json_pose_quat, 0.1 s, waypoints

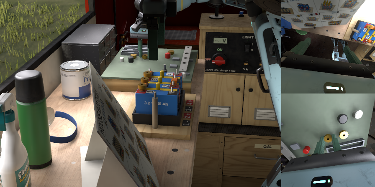R 530 -413 80, 1 0 -100, 100 -6 1, 25. L 375 339 345, 0 0 -100, 0 -100 0, 110. Base. Camera 228 1389 669, 16 -91 -39, -99 -17 -2
{"right": {"position": [0.530, -0.413, 0.080], "rotation": [0.001, 0.727, 0.687, 0.003], "gripper": 0.025}, "left": {"position": [0.375, 0.339, 0.345], "rotation": [0.000, 1.000, 0.000, -0.001], "gripper": 0.110}, "base": [0.000, 0.000, 0.000]}

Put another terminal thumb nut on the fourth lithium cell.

{"right": {"position": [0.529, -0.406, 0.120], "rotation": [0.001, 0.727, 0.687, 0.004], "gripper": 0.000}, "left": {"rotation": [0.000, 1.000, 0.000, 0.000]}}
